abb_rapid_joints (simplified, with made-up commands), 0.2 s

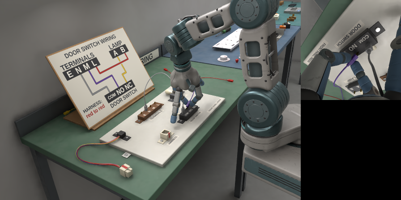R joints -69 63 3 122 23 52 -22, 429 100 62, 4 -23 -97, 99 17 0, 5, tips 0 -12 157, 117 0 144, 0 12 157, -112 0 147. Torso joints 526. Base. Camera -187 862 601, 65 -60 -47, -70 -71 -8
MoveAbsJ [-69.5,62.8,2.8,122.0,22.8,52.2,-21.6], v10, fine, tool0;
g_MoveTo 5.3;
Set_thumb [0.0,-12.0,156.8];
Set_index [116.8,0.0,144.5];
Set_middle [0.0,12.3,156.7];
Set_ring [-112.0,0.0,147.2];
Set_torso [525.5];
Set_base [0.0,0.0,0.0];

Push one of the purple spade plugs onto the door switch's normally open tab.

MoveAbsJ [-68.4,64.2,1.6,121.9,18.2,54.1,-20.5], v30, fine, tool0;
g_MoveTo 0.0;
Set_thumb [0.0,-10.5,156.1];
Set_index [117.2,0.0,144.3];
Set_middle [0.0,9.8,155.3];
Set_ring [-112.1,0.0,147.1];
